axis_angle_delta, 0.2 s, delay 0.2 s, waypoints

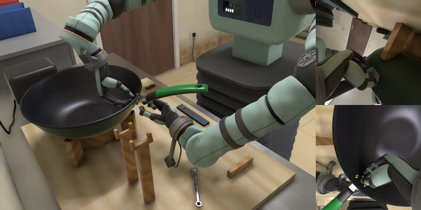R 499 -49 1007, -51 72 -46, 30 -36 -88, 8, tips 13 29 104, 18 50 105, 4 50 105. L 480 -26 993, 54 -74 39, 78 62 8, 9, tips 15 -24 91, 15 -55 91, 5 -36 62. Base. Camera 832 484 1397, -52 -65 -56, -75 66 -7

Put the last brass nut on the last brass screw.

right position: 1.8 -1.9 1.2; rotation: 0.53 -0.78 0.32 6.5; gripper: 1.2; thumb: 0.0 -0.2 0.0; index: 0.0 0.1 0.0; middle: 0.0 0.1 0.0
left position: -2.9 1.2 0.0; rotation: 0.02 -0.98 0.21 13.3; gripper: 0.9; thumb: 0.0 0.0 0.0; index: 0.0 0.0 0.0; middle: 0.0 0.0 0.0
